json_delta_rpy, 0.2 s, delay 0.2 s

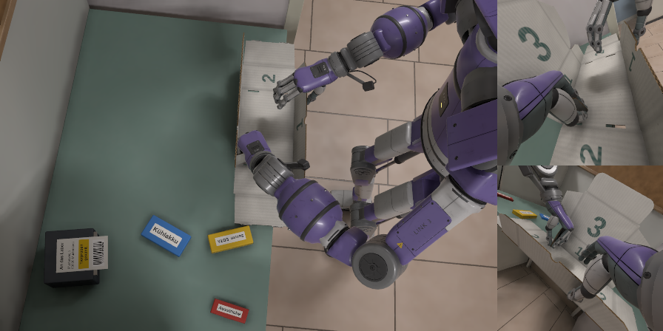R 341 -77 61, 32 19 -93, 86 34 37, 71, tips 14 4 124, 21 91 126, 4 91 126, -12 92 122. L 428 58 18, -1 -12 -99, -49 87 -10, 0, tips 15 -33 123, 21 -46 124, 4 -47 125, -13 -48 122. Base. Camera 482 586 1354, -3 -35 -94, -100 -8 6

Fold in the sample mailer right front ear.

{"right": {"position": {"x": 2.0, "y": -34.6, "z": -4.8}, "rotation": {"roll": -0.3, "pitch": -0.1, "yaw": 0.2}, "grip": 0.88, "thumb": {"thumb_x": -0.1, "thumb_y": 1.1, "thumb_z": -0.2}}, "left": {"position": {"x": 0.1, "y": 0.9, "z": 0.1}, "rotation": {"roll": -0.2, "pitch": 0.3, "yaw": -0.3}}}
